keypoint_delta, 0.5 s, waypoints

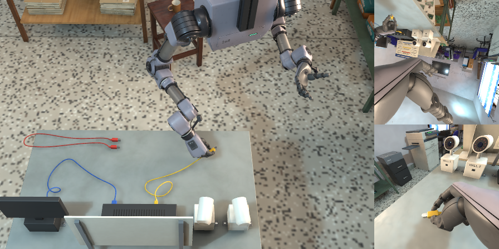R 116 1547 976, 55 79 28, 28 15 -95, 0, tips 13 35 123, 21 57 125, 5 44 64, -12 42 57, -27 38 52. L 550 1270 1122, 40 -50 -77, 64 -45 62, 96, tips 15 12 123, 26 -105 124, 5 -106 125, -16 -106 122, -40 -102 103. Base. Camera 1605, 1 81 59, 100 -1 0

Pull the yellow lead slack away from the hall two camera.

R501499499498500504500501495t507523491i498477489m500501499r500500499l500501499 L500500500t500500500
